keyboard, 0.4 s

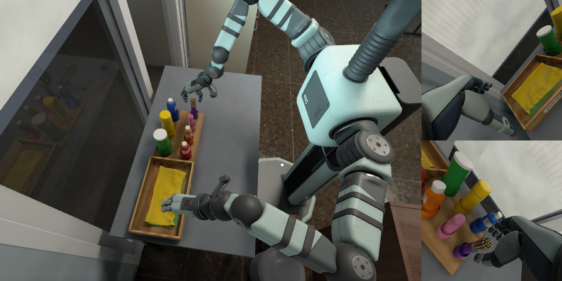R -70 836 694, 0 100 1, -100 0 4, 50, tips 13 8 105, 18 70 105, 3 71 106, -10 70 103. L -76 714 180, -14 99 4, 97 14 -19, 81, tips 13 10 103, 17 -88 105, 3 -90 106, -10 -90 102. Base. Camera 971, 1 87 50, 100 -1 0

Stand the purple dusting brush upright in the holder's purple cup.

R> r50 w1 z20 thumb 0 -11 0 index 0 12 0 middle 0 11 0 ring 0 11 0
